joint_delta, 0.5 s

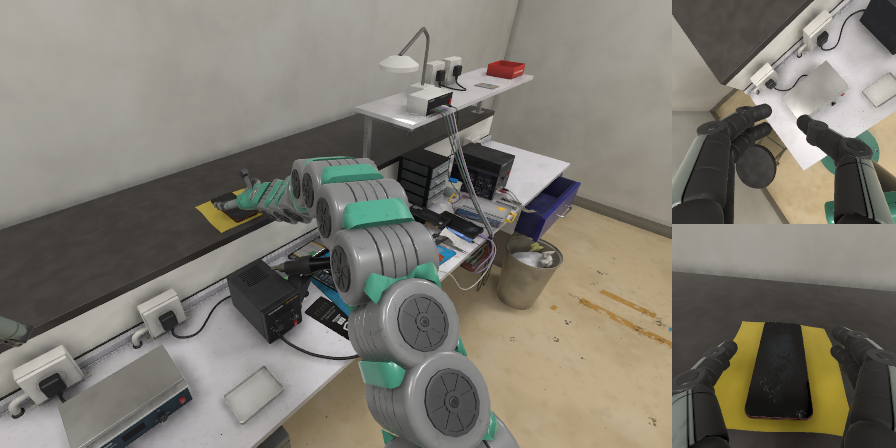R joints -2 17 5 19 128 8 -63, 965 -148 220, 89 29 -34, 35 -93 13, 105, tips 0 -62 146, 12 60 147, -12 61 147. L joints 6 -5 -3 30 7 16 56, 486 251 358, 45 5 -89, -36 -90 -23, 27, tips 0 23 146, 12 -21 147, -12 -21 147. Camera 30 -37 748, 74 -35 -58, -42 -91 0

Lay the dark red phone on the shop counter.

R526448511541473500483499t500501500i500500500m500500500 L500500500500500500500499t500500500i500500500m500501500
